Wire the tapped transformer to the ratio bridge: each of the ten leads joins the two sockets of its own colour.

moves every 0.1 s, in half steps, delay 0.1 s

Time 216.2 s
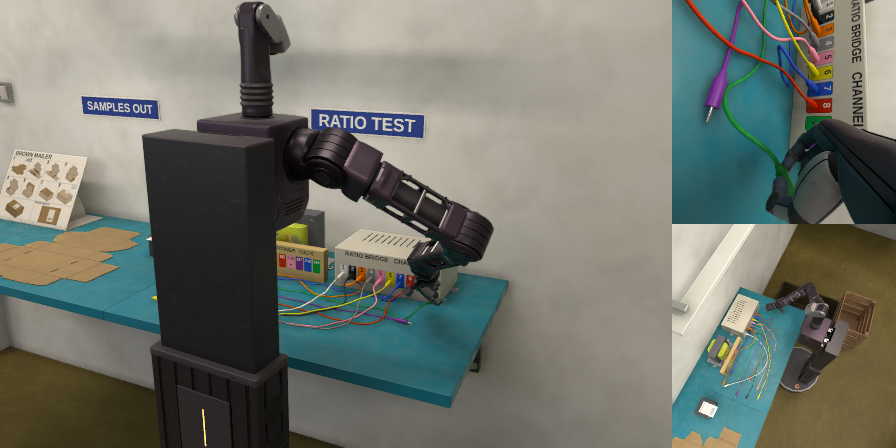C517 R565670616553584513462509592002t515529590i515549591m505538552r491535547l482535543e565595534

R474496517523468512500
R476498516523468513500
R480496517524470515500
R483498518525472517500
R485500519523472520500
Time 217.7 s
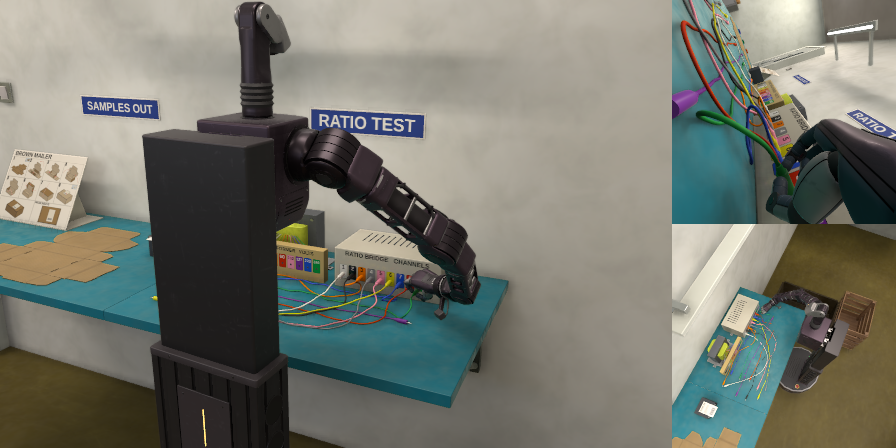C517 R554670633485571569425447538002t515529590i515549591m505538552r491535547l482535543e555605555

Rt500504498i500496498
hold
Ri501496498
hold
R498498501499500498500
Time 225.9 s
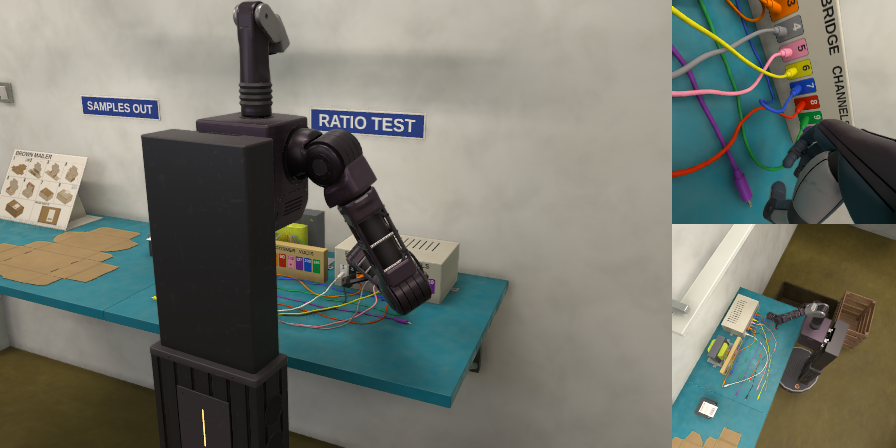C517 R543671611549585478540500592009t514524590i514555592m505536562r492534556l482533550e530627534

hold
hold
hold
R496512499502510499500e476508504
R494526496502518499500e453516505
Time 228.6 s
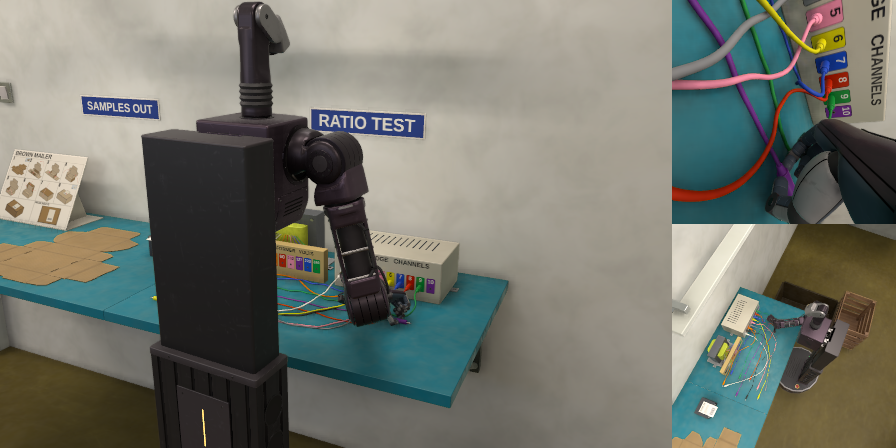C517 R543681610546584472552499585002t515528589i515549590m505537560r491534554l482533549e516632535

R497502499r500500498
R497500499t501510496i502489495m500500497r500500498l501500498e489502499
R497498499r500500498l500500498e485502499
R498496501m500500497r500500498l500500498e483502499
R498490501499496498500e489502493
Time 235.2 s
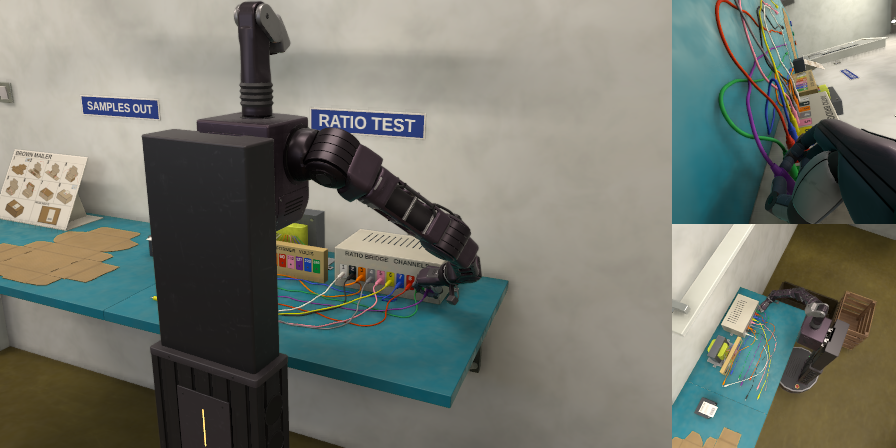C517 R563672635506582557412478541001t516529590i516547592m506538553r492536547l482535542e558602554

R497498497501500504500t500512494i501489493
R492498488503500510500t501512494
R490498482509500520500t502508497i497492496
R492496482514500529500t502505498i501494497
R494496487517500534500
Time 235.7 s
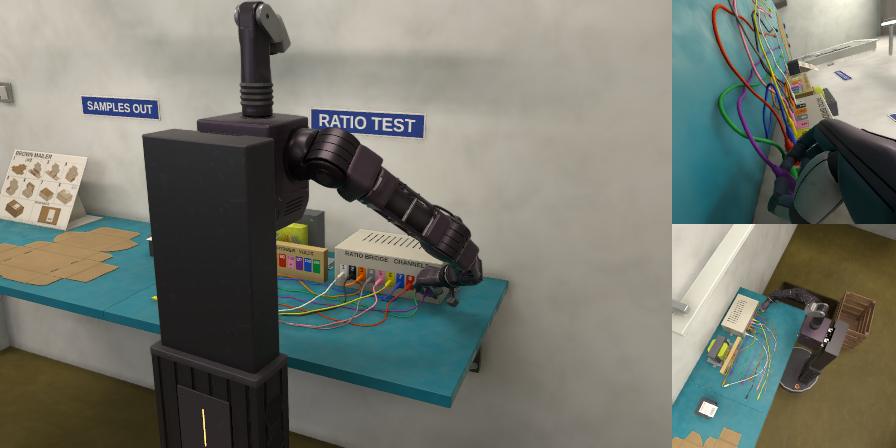C517 R562671633499580560414469541001t514529590i516548592m506538553r492536547l482535542e556604553

R497498490516500530500
R494496494514500529500t501507497i501493496
R492494494509500520500e456506577
Re473500547
hold
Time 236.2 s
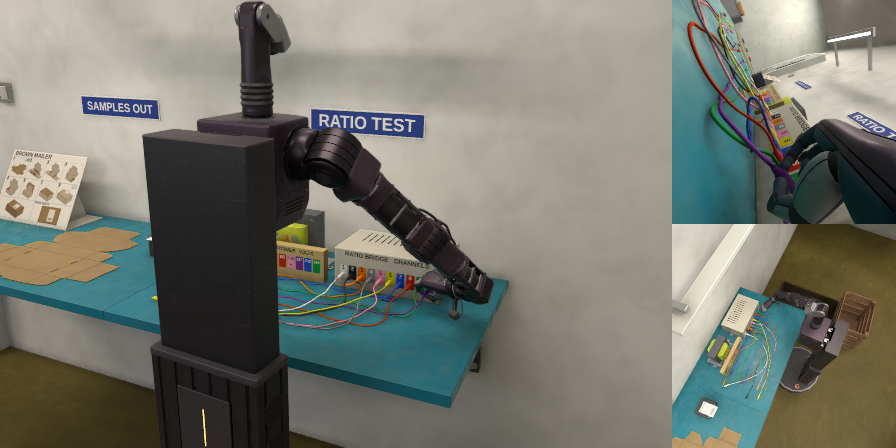C517 R561670631482570569424446536001t514529590i516548592m506538553r492536547l482535542e547607567

Rt501506498i500494497
hold
hold
R501504497497500490500e527502447
R501506491492500482500
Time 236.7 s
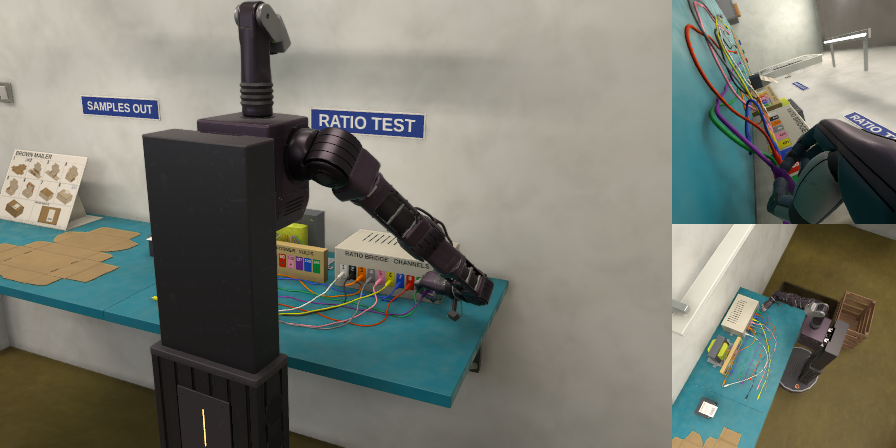C517 R561670631482571568424446536001t514529591i515548592m506538553r492536547l482535542e548607565

R499506484488500475500t501507497i501493496
R496506480484500470500t502508496i502492495
R491508480483498466500t502509496i502491495
R492508482482498464500t501506497i501494496
R494510481481500462500
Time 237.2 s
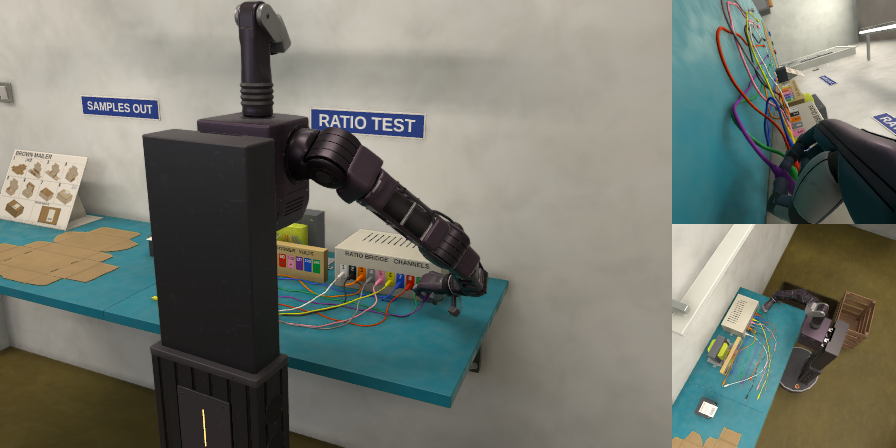C517 R561673627499581559414470540001t514529590i516548592m506538553r492536547l482535542e559603546

R496518480483500461500i501494497
R496524480488500462500
R496532487499500471500
R496532493508500480500
R497524497508500491500
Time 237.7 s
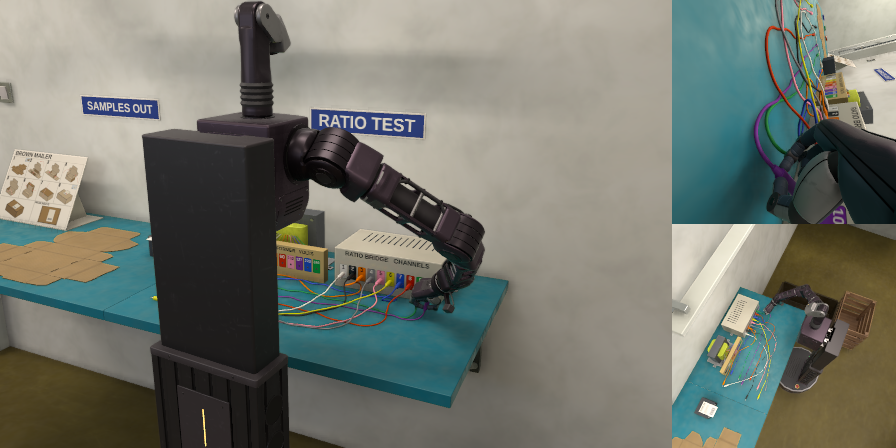C517 R561678623523582553409499542001t514529590i516548592m506538553r492536547l482535542e561601542

hold
hold
hold
Rt501505498i500495497l500500501
Rt501501499i500500498m500499504r500500501
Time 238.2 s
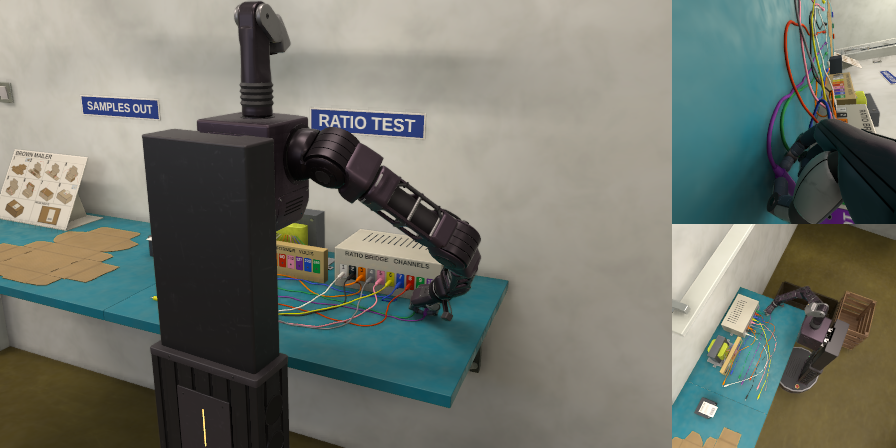C517 R561681623525580554409500542001t514529590i516548592m506538553r492536547l482535543e560602542

Rt500497500i499505499m500501506r500498506l501498504
Rt500496500i499506499m500499508r500498507l501498506
Rt500496500i499506500m500500506
Ri499505500m500500502r500500503
R498502501m500500501l500500502
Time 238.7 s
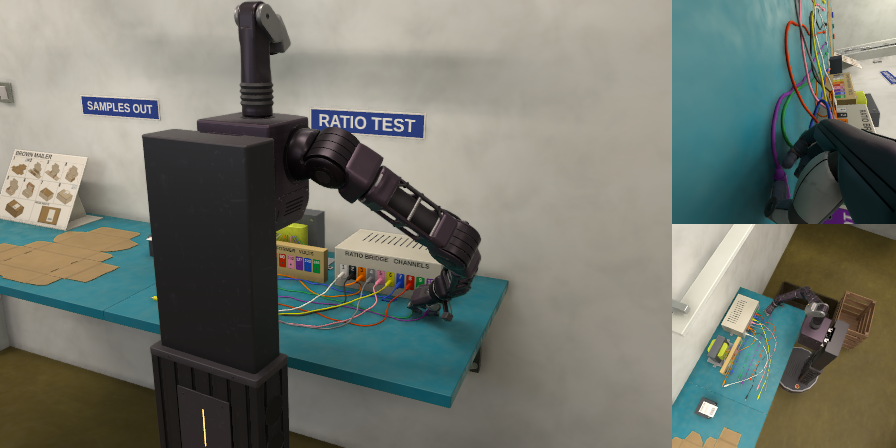C517 R561681623525580554409500542008t514525590i515554591m506537562r492534554l482533549e560602542

R499506503r500500501
R499506503i500501501
Ri500500501
Rt500503500i500498500
Rt501508498i501494498m500500498r500500498l500500498
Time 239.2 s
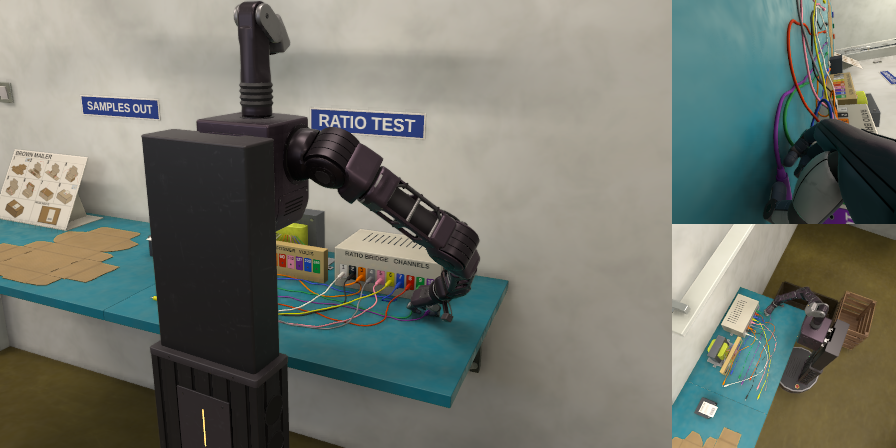C517 R561681623525580555409500542009t514524590i514556591m506537562r492534555l482533550e560603542

R498504501t502511496i502490496m500500497
Ri501492497r500500497l501500498
Rt500503499i500497499m500500497l501501498
Rt500502500i500498500r500500498
Rt501506498i501494498m500500497r500500498l500500498
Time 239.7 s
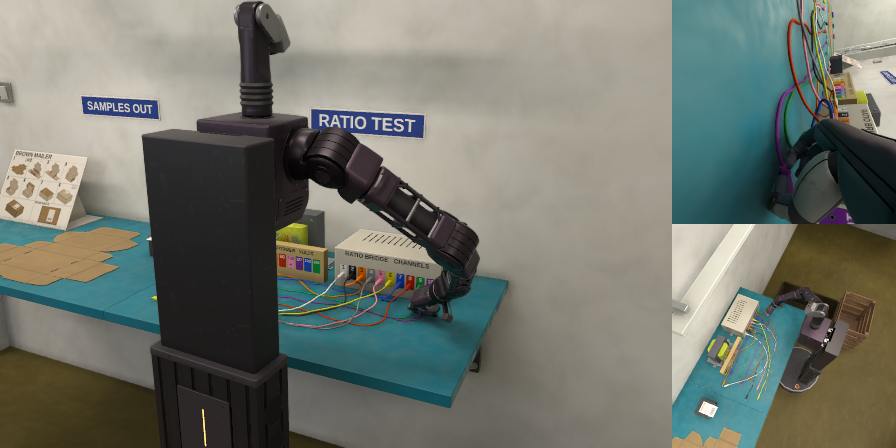C517 R561681623525580555409500542001t515530589i515551590m506537558r492534552l483534547e560603542

R498500501499504498500t501509497i501491497r500500498l500500498
R500500500499516498500t501509496m500500497r500500498
R501498502500524500500t502510496i502491496r500500498l500500498
R503498501500520500500i502490496m500500498r500501498
R504492501m500501498l500501498
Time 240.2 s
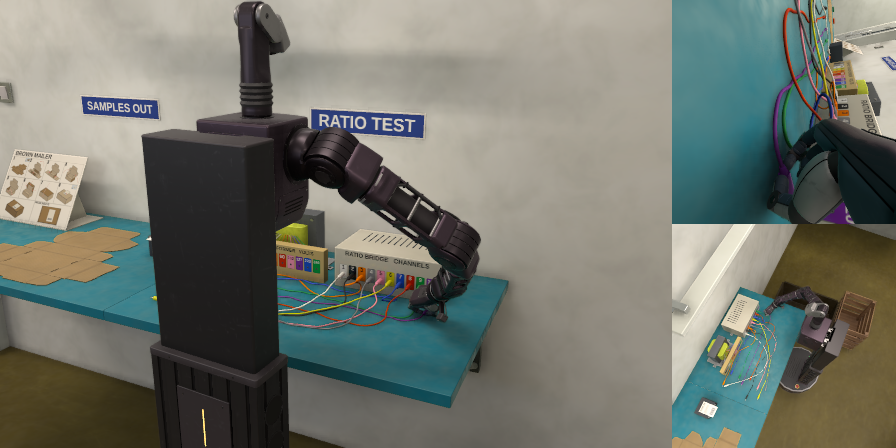C517 R562681623531580551415500552001t515531590i516551591m506537554r492534549l482534544e560602541

R502480499504500505500t501507497i501493497r500501498
R500464500508498512500t500505498i500495498
R495454497514494523500r500501499
R491450497518492530500
R484456497522492535500r499501500
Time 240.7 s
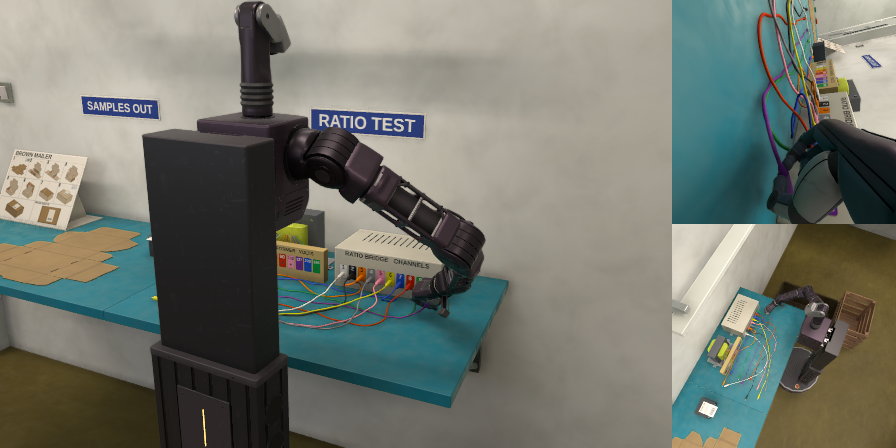C517 R562674623522580556414488550001t515530590i515550591m506538553r492535547l482535543e561601537

R484468503522492537500t501507497i501494497
R494486519521490537500t501508496i502493496
R507500534520492536500i502492496
R510506539516494529500t501505498i501495498r500501499
R511510534512494523500
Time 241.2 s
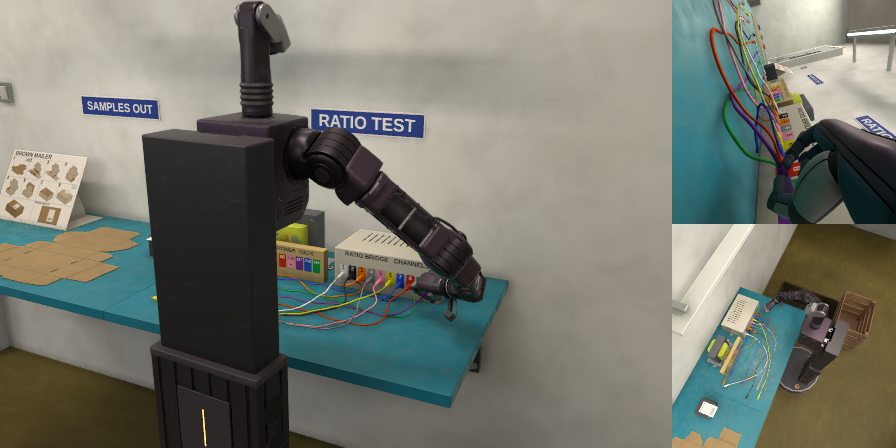C517 R560670628493570571421453539001t515530590i516550591m506538553r491536547l482535543e554608546

R506506523507496517500
Rt500506497
R499498503t500505497
hold
hold
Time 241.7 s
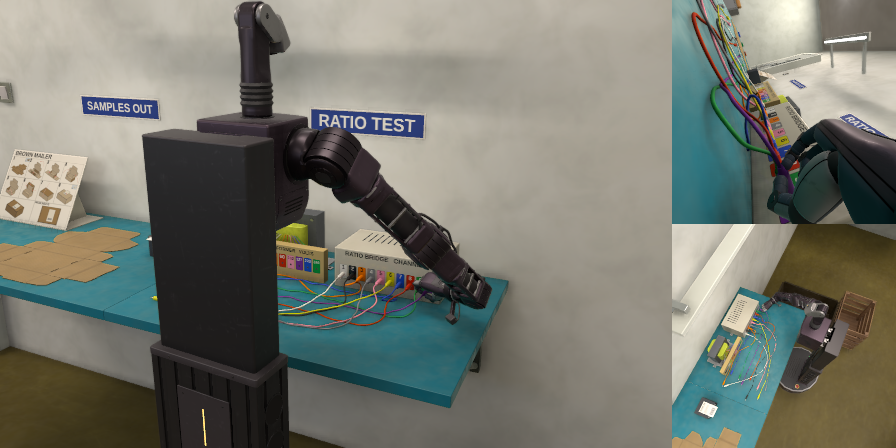C517 R561670631487567573424446536001t515530590i516550592m506538553r491537547l482535543e549609560

hold
hold
R498500501492496490500
R498502501485494480500
R498502501480494471500
R498502501480494471500t501506497
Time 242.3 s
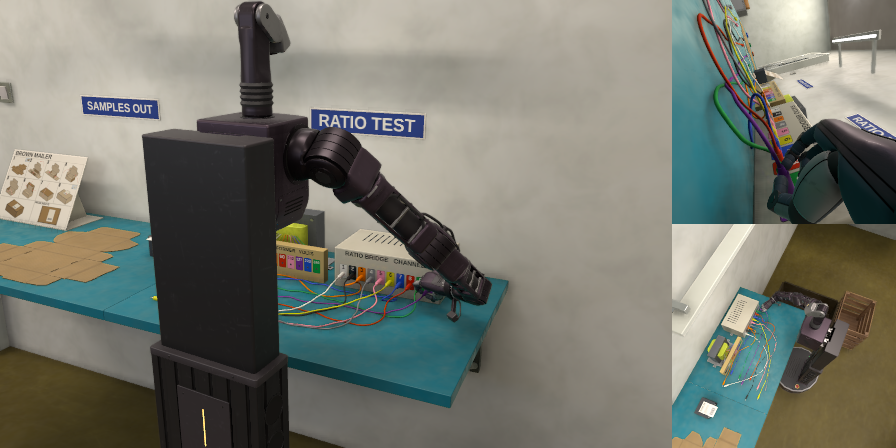C517 R561671631489571570420452537001t515530590i516550592m506538553r491537547l482535543e552608557

R498500501482494470500t501505498
R499500503483494472500
R500500506488498481500
R501500508
R501500508
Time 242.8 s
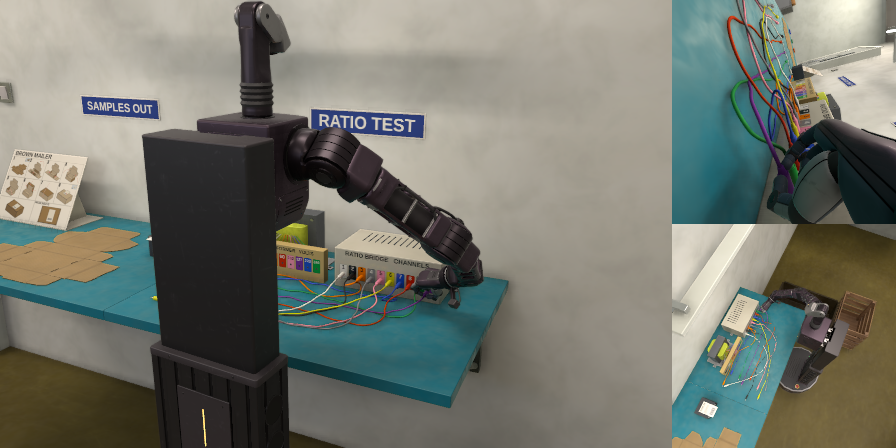C517 R562672632505581558410478539001t515530590i516550592m506538553r491537547l482535543e558603551

R501500508
R502498508
R502498506
R499498504500498500500
hold
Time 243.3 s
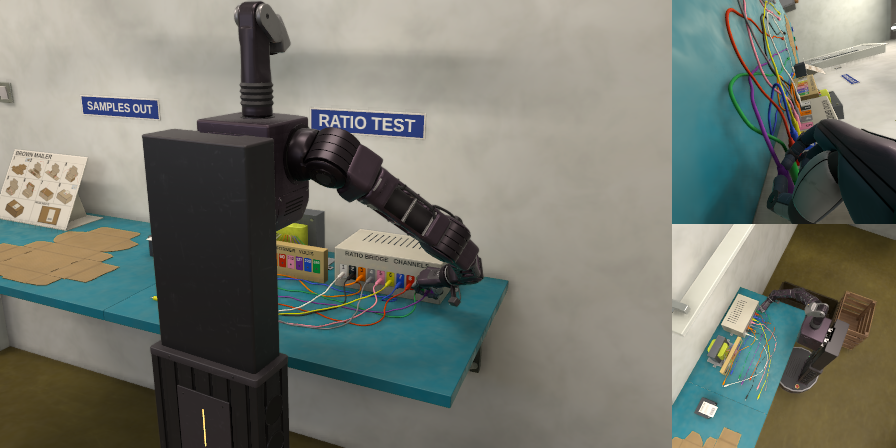C517 R563672633505582558411478539001t515530590i516550592m506538553r491537547l482535543e558603553

hold
hold
R501498502t501508496i501492496m500500501r500500501
Rt502513493i502488493
R501498504t502517489i503484489
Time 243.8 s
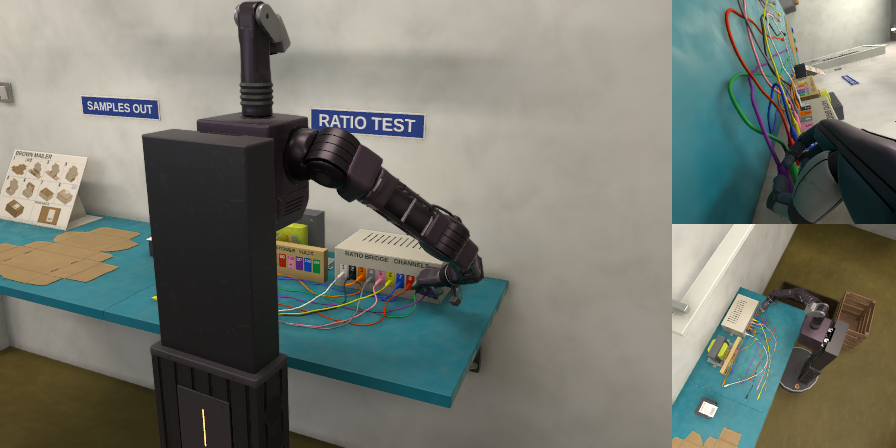C517 R563672634504581558410478538001t516531590i516550592m506538553r491536547l482535543e557603554

R502498506t502519487i503482487
R502500506t501517489i502484489m500500499r500500499
R502500508t502519487i503482488
R503500510t503521485i504480486
R504500511t503523483i505478484
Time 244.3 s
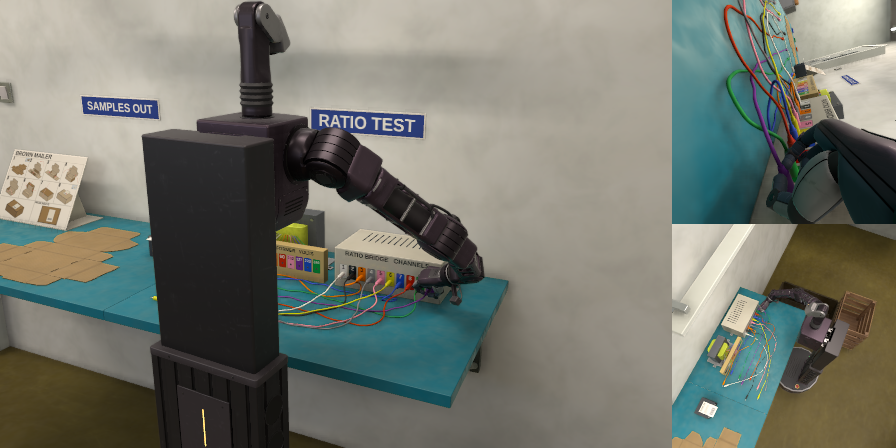C517 R564672635504582558410478538000t516531590i516550591m506538553r491536547l482535543e556603556

R504500513t503524481i505478482
R507500515
R509500516t502523482
R511500515
R511494520t501519487i504481487
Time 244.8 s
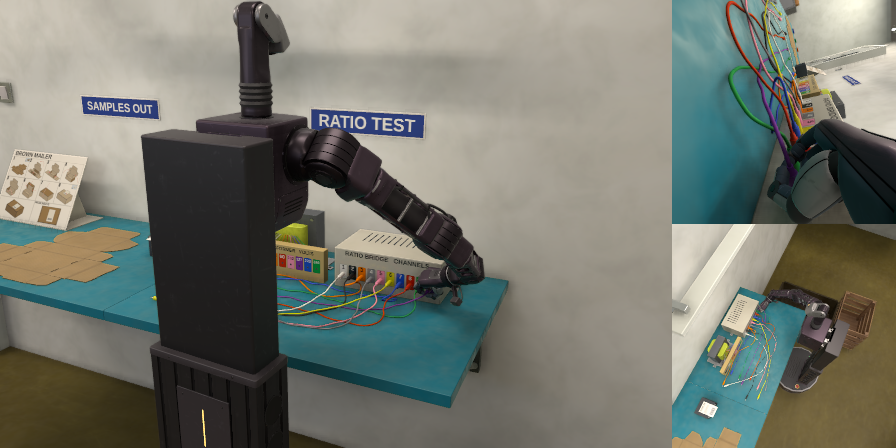C517 R564673636504582558410478537000t518537587i516546588m506538552r491536547l482535543e554604560

R509494522
R508494525
R507492523t501520484i504480484
R503490516t502522482i505479482
R505490515t502522481
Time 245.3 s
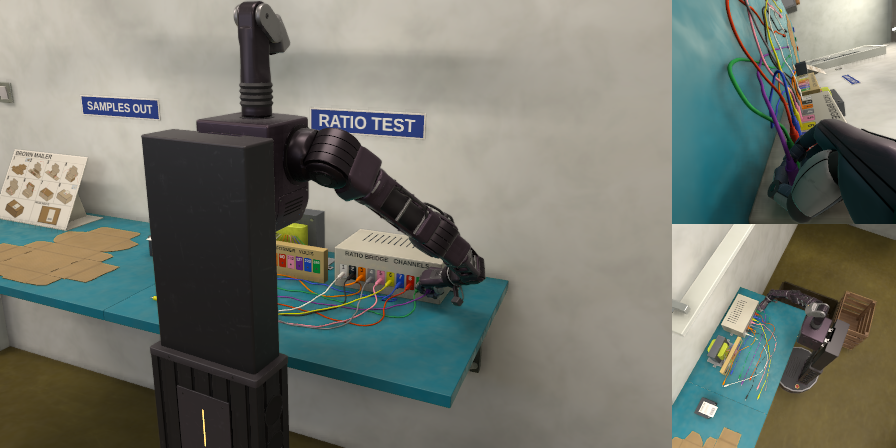C517 R565673637504581558410478537000t518537589i516544591m506538552r492536547l482535542e553604563

Ri505479481
R506492513t502523480i506478480
R503492510
R502490508
R500490506t502523479
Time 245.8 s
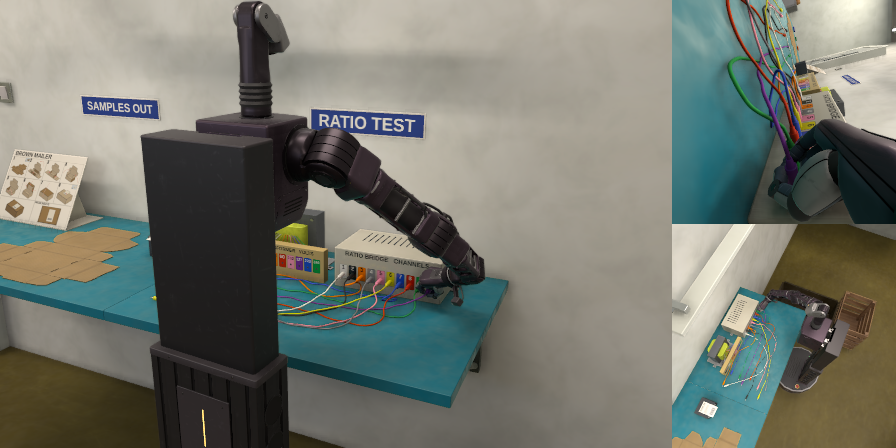C517 R565673637505581559410478537000t518538590i516544592m506538552r492536547l483535542e553604563

Rt502523480i506478480
Ri506479481
Rt501521482i505479482
Rt501519484i505481484m500500501r500500501
Rt500517486i504483486m500500502r500499501
Rt498506494i502493494m500499505r500500503l500499502
Rt497492499i500506499m500498505r500499504l499499505
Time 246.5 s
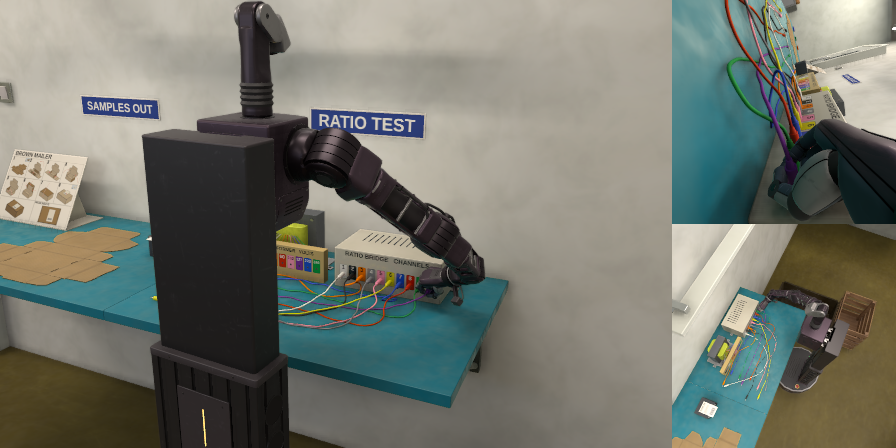C517 R565673637505581558410478538000t518538590i516544592m506537555r492536548l483534542e554604562

Rt496487501i499510500m500500504r500498507l500499505
Rt497488501i499510500m500500502l499499505
Ri499509500m499500504
Ri499508500l499500504
R495492510m500500503l499500504
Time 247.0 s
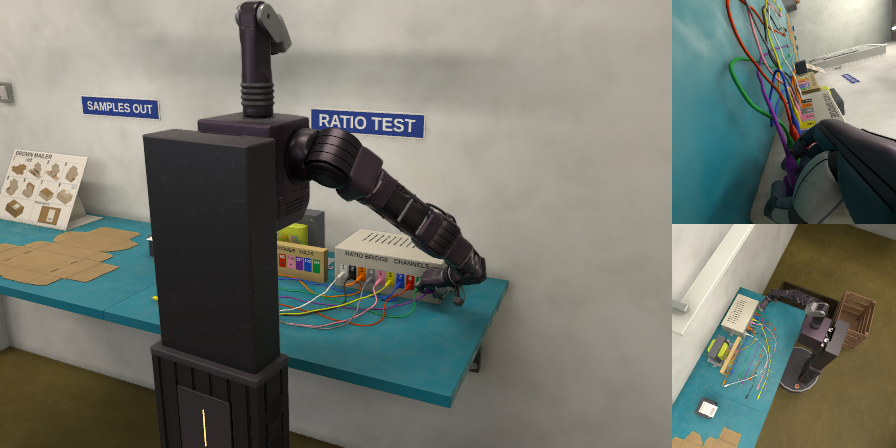C517 R566673637505581558410478538007t515524591i515552592m505536561r492534555l483532548e554603562

Ri499507500l499500504
Rl498501504
R490492508498502501500i499506500m500501501
R485490501498504501500m500501501
R480490492l498501502
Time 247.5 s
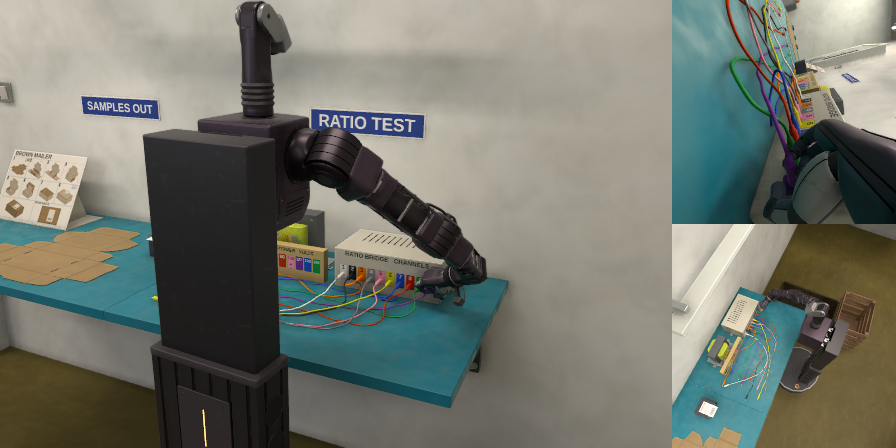C517 R566673637506581558411478539009t515524591i515554591m505537563r492534555l482533552e555603560

R476492485497504503500i499505500
R482498483496504501500t500501500
R490500489i499501501l500500498
Ri500498501l501500497
Ri500496500
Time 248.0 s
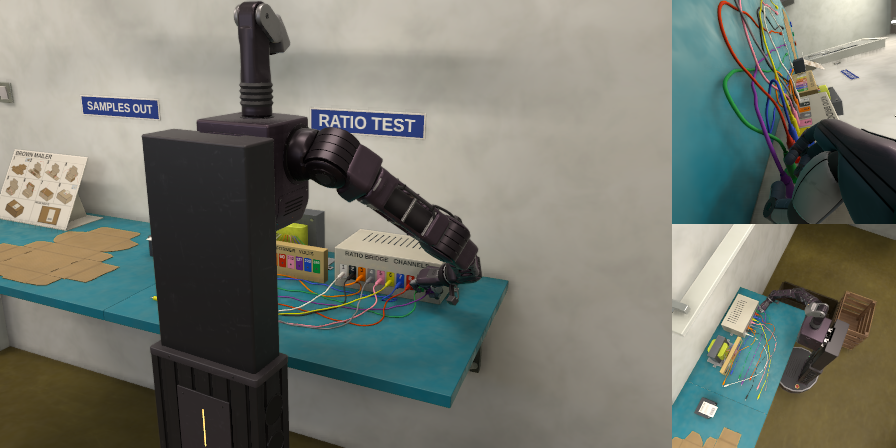C517 R563672634506582557412478541011t515525591i514559592m505537563r492534555l481533552e557603553

hold
hold
R497498499i500498500
Rt500503500i501495500
R496494499
R496494501t500503500i501495500
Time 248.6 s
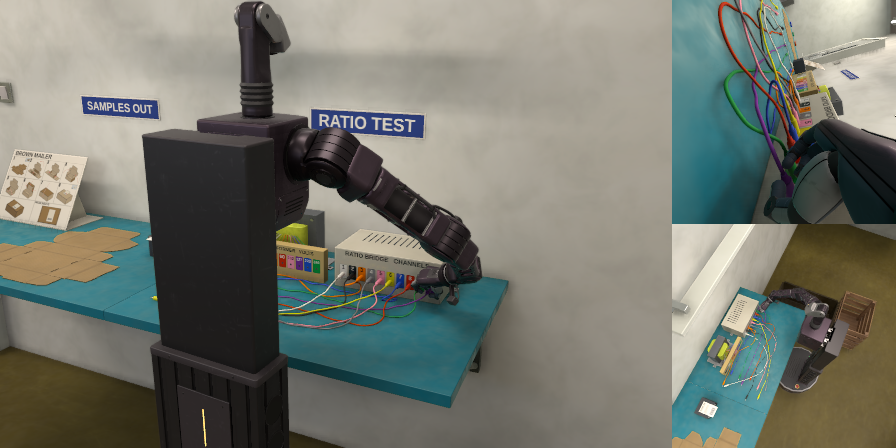C517 R563672634506582557412478541005t515527591i515552592m505537563r492534555l482533550e558603553

R499494503i500495500
R499498504t500502500i500495500
R500498506t500497500i501495500
R501500510i500497500
R504498511t500510495i501492495m500499498r500500499l501500499
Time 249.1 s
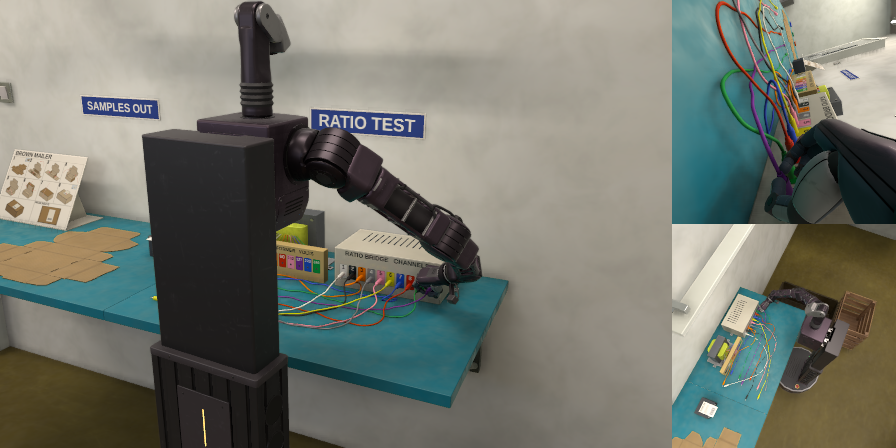C517 R563671635506582557412478541002t515527591i516546592m505537563r492534555l482533550e558602553

R506498513t502521488i504484487m500500497r500500498l501500498
R508498510t502525483i505480482m500500497r500500497
R508500510t503527481i506478480m500500497l500500498
R508500510m500500497r500500498l500500498
Rr500500498l500500498
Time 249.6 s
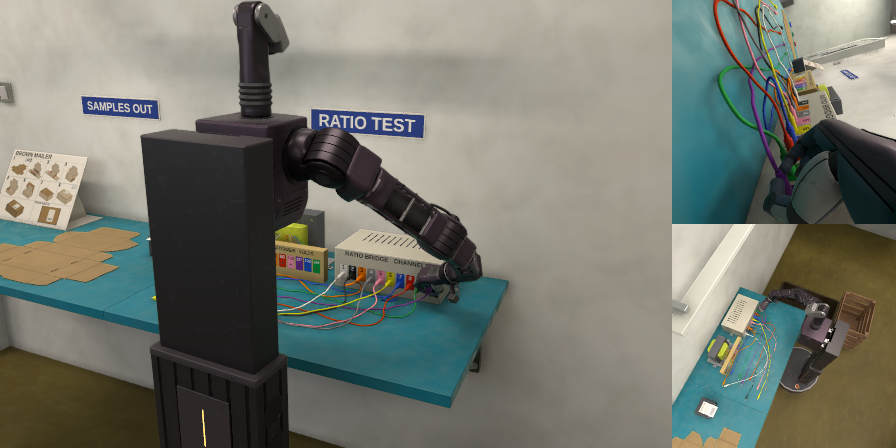C517 R563671636506582557412478541001t517528591i516546591m506537558r492534552l482533547e556603556

R505500509i505479482m500500497r500500498l500500498
R502498508
R504498507t501525481m500500498r500500498l500501498
R504498505m500500498
R503498501
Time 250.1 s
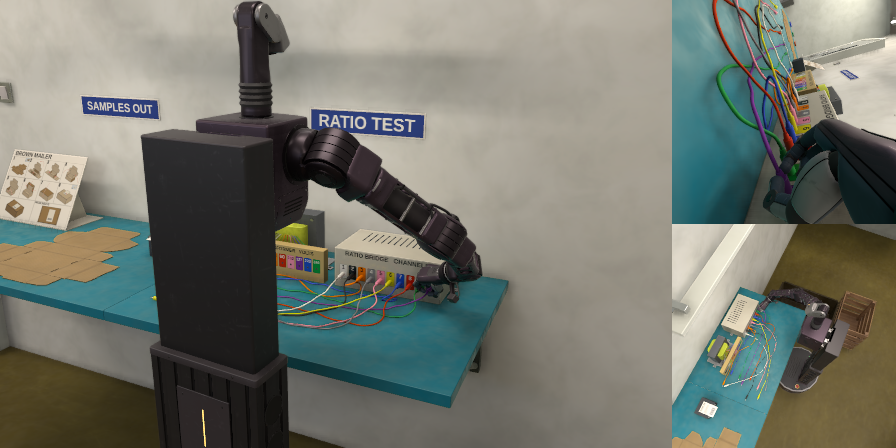C517 R563671636506582557411478541001t518528591i516546591m506537555r492533549l482534545e557603556

R502498499i505478481m500501498r500501499l500501498
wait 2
Rt500520486i504482487
Rt499508496i501493496
Rt500499500i500501500l500500501
Rt500497500i500503500
R501500502t501494500i500505500
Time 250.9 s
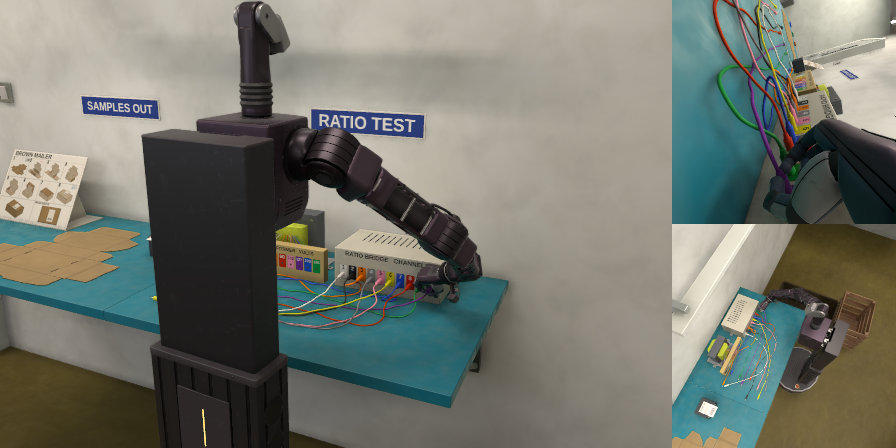C517 R564671636506582557412478541002t518527591i516547592m506538553r492534548l482535543e557603555

Rt498493501i499509500m500499504r500500502l500500501
Rt498497500m500498506r500499505l501498503
Rt497501499m500499506l500499503
R497496497i499501500m500500505l501498503
R496484493r500500502l500498503
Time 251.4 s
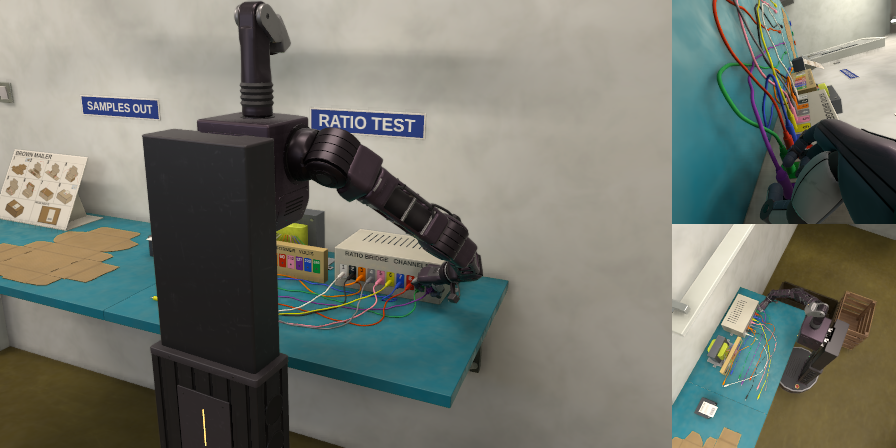C517 R564671636506582557412478541011t515523591i515556592m506536559r492533553l482534546e557603555

R494468487i500499500m500500502l500500501
R493450473494506500500r500500502l500500502
R490442457486512502500m500500501
R492450444478520505500
R494462437473524507500
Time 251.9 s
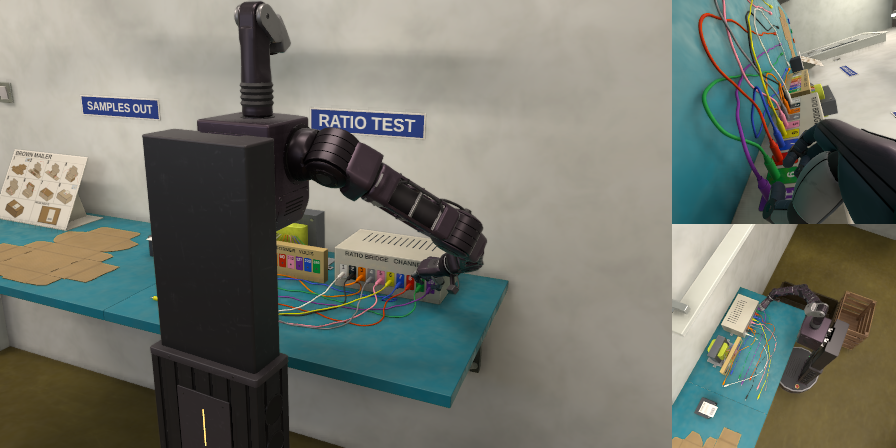C517 R563662630508585552414480547009t515524590i515555591m506536562r492533555l482533549e566593542

R495472434473528509500
R497476432473530509500
R496478428475532508500
R497478427477534506500
R499478425478536505500
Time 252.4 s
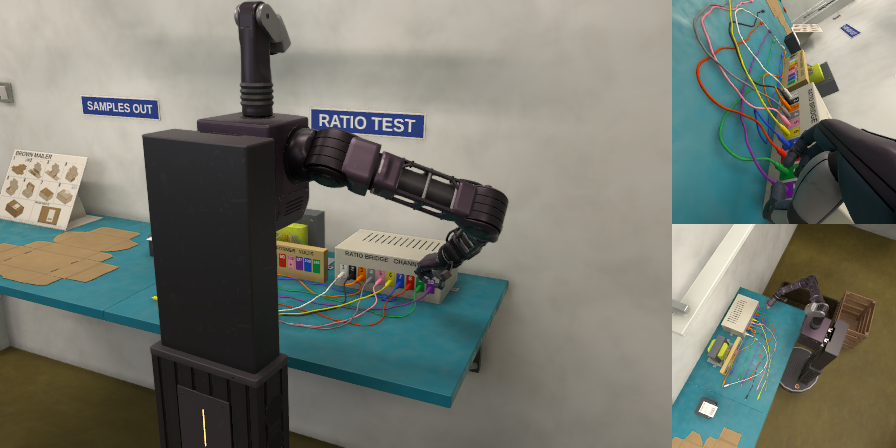C517 R563657614513594531428487568009t515524590i515555591m506536562r492533555l482533550e572580532

R499478425481538506500
R496478423482538508500
R495478426483536507500e495462439
R497480438485532505500
R497486453490526503500
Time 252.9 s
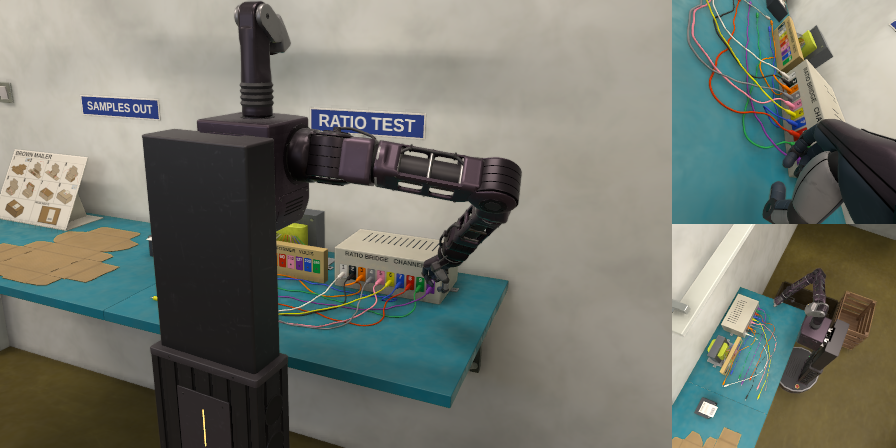C517 R563651594515598511454497589009t515524590i515555591m506536562r492533555l482533550e573565517

R498492475494514502500
hold
hold
hold
hold
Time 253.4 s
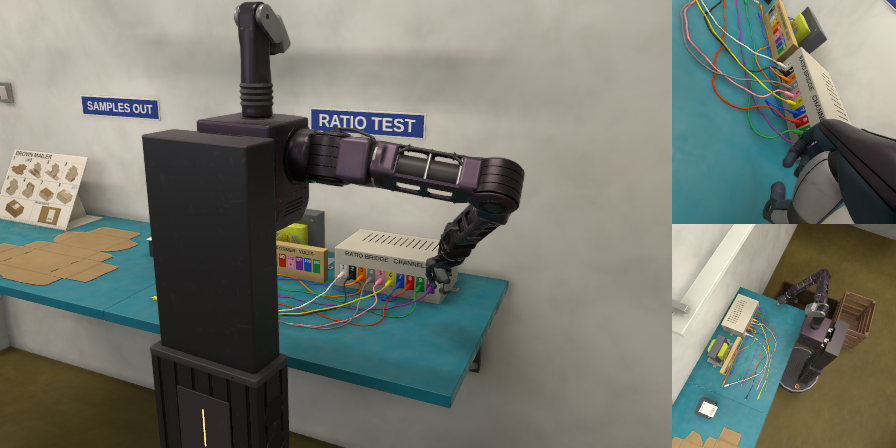C517 R563649589514599506462500592009t515524590i515555591m506536562r492533555l482533550e572565514

R496500499
hold
R496500499
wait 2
R496496501
R496486501e500486500
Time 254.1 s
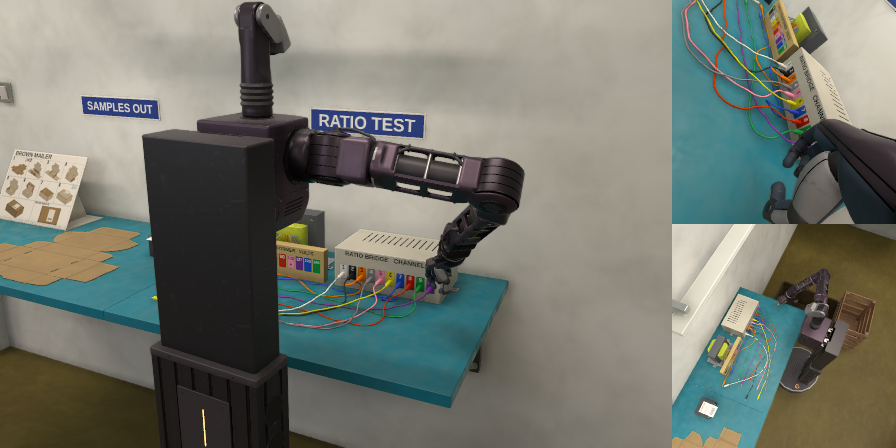C517 R563650589514599506462500592009t515524590i515555591m506536562r492533555l482533550e572565514

R496476501e500474500
R496476501e501472502
R496486501
R498496501
hold
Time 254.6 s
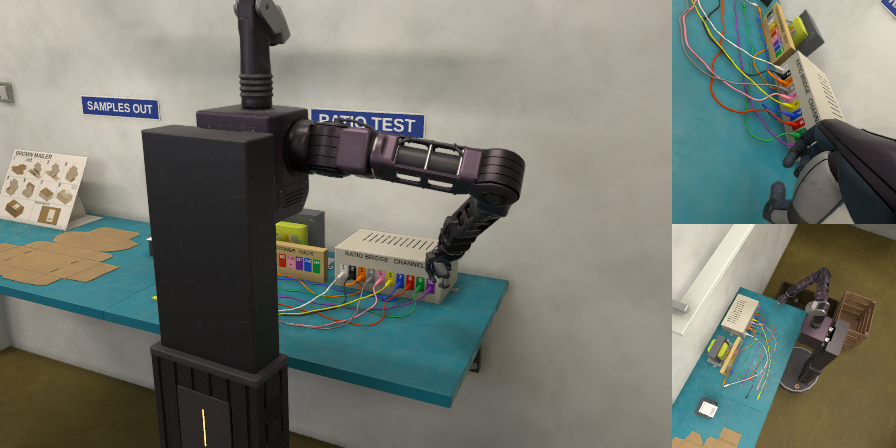C517 R563645589514599506462500592009t515524590i515555591m506536562r492533555l482533550e572561514

hold
hold
hold
B500502503
B501508510
B503517521
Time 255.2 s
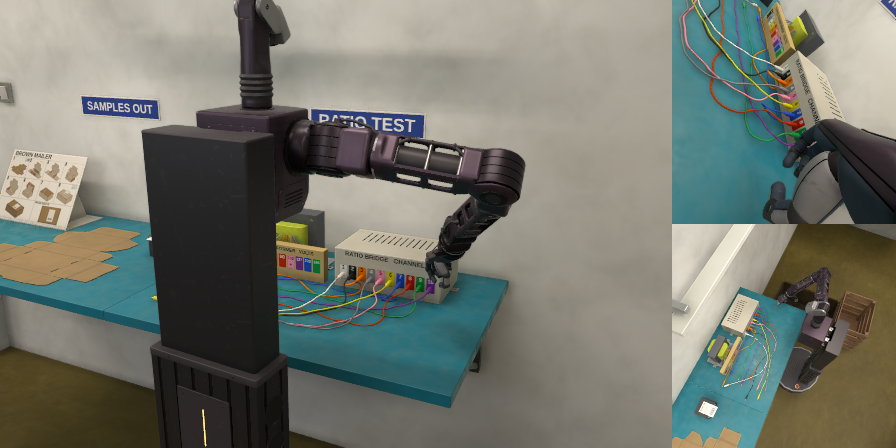C517 R563646589514599506462500592009t515524590i515555591m506536562r492533555l482533550e572561514

B504526531
B505534542
B506541550
B506548559
B506553566
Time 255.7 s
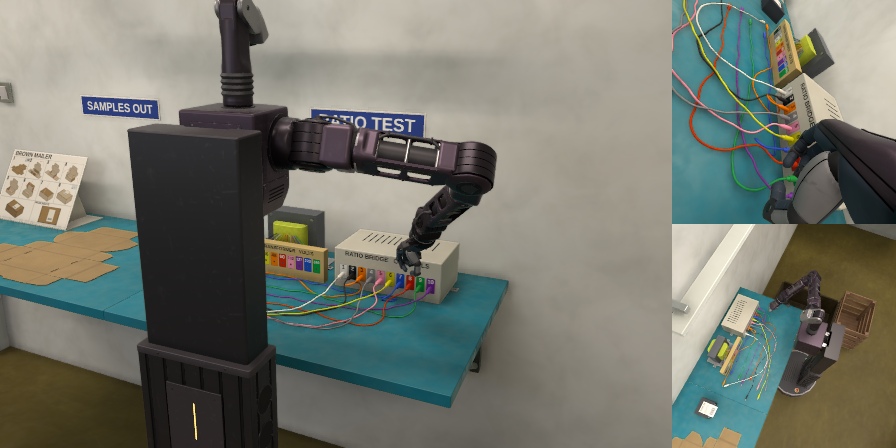C517 R541645614513599508449500586009t515524590i515555591m506536562r492533555l482533550e558561546

B506558572
B507562576
B507565580
B507566581
B507567583
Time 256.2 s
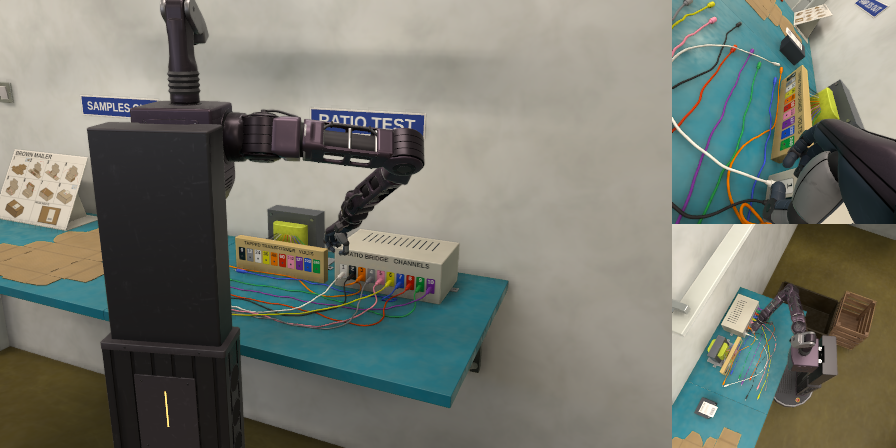C517 R489646652510599511427500569009t515524590i515555591m506536562r492533555l482533550e524561592

B507566581
B506564579
B506561576
B506558572
B506553566
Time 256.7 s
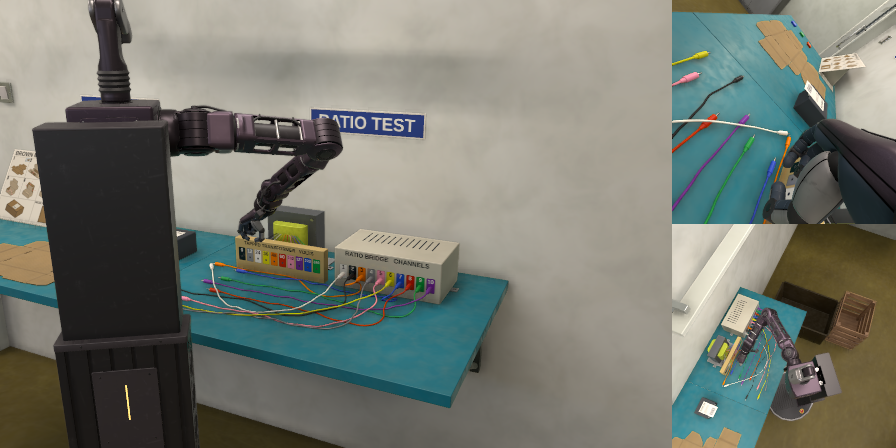C517 R426646674507599514411500545009t515524590i515555591m506536562r492533555l482533550e478561626

B506546557
B506540549
B505533540
B503525531
B502515520
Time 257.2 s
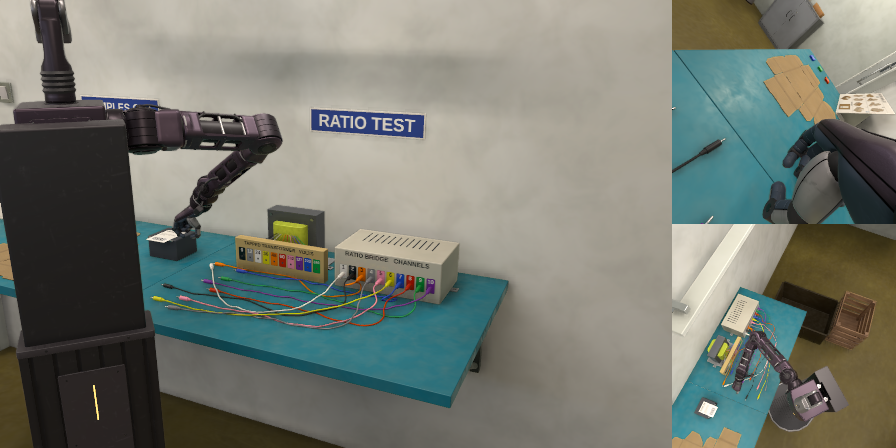C517 R383646679504599515404500527009t515524590i515555591m506536562r492533555l482533550e446561640

B501507509
hold
hold
hold
hold
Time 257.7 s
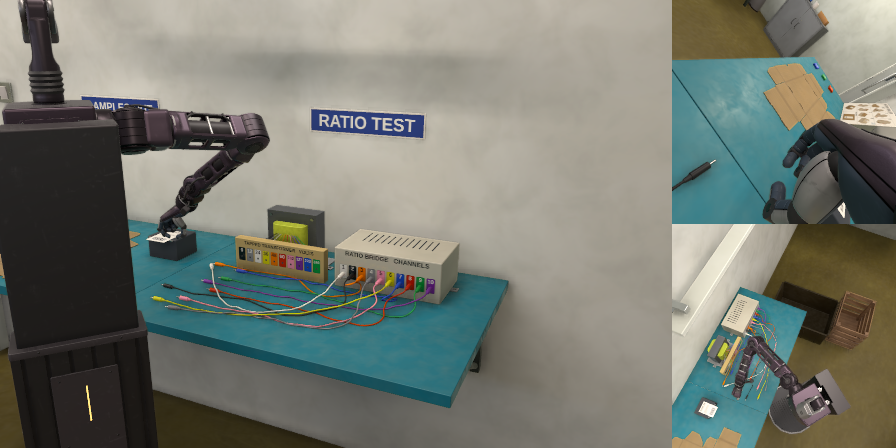C517 R379646679504599515403500525009t515524590i515555591m506536562r492533555l482533550e444561641

hold
hold
hold
hold
R495498497
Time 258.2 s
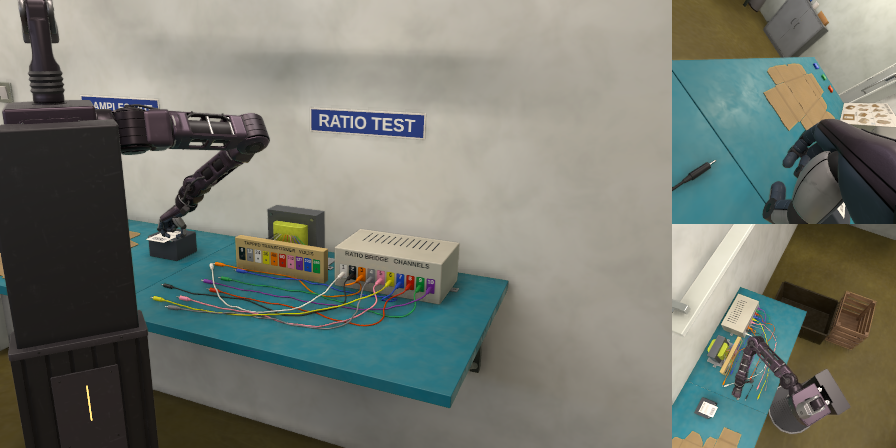C517 R378646679504599515403500525009t515524590i515555591m506536562r492533555l482533550e443561641

R487498498499500503500
R473494496499498509500
R461492496498496513500
R448488494498496520500e492516507
R435484494497496524500e489522510
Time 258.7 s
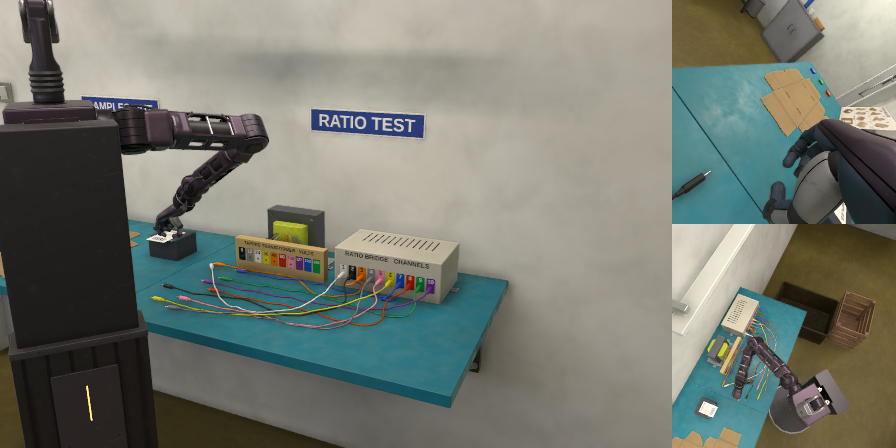C517 R373644678497599514403494523009t515524590i515555591m506536562r492533555l482533550e442562643

R422480492497496528500e487528511
R411472491498498534500e483532512
R405468491496502539500e482538510
R403462494495508544500e481544506
R405458497494512546500e481552500
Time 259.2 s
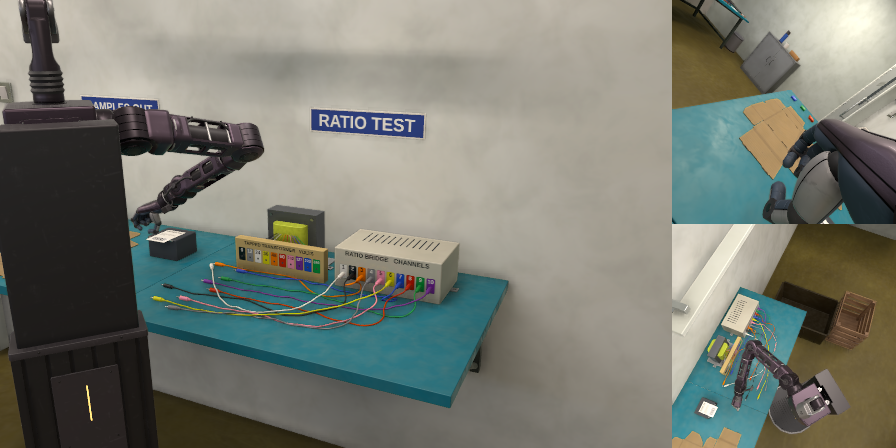C517 R353638677471595511408469523009t515524590i515555591m506536562r492533555l482533550e438570645

R411454504495520548500e483560493
R425454514493528549500
R444456522490536547500e488570475
R464462533489544544500e490574463
R488472542486550536500e492574454
